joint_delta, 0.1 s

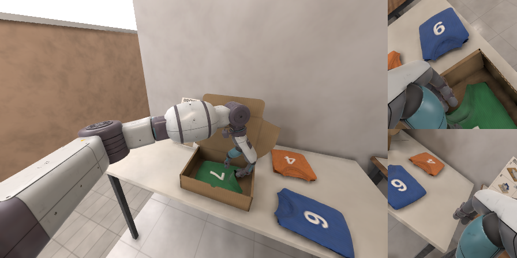R joints 41 146 -49 135 34 3 89, 443 -533 192, 0 0 -100, 100 0 0, 119, tips 21 -14 152, 30 130 154, 6 130 155. L joints 111 26 -79 88 89 -82 -35, 745 -4 84, 4 35 -93, 9 93 36, 34, tips 21 -31 153, 30 -86 154, 6 -86 154. Torso joints 372. Base. Head 17 29. Camera 243 27 547, 84 25 -49, 29 -96 0

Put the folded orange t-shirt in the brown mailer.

R500498499500500499499500 L530479502495515478521502t501502500i500500500m500500500 T501 B500500500
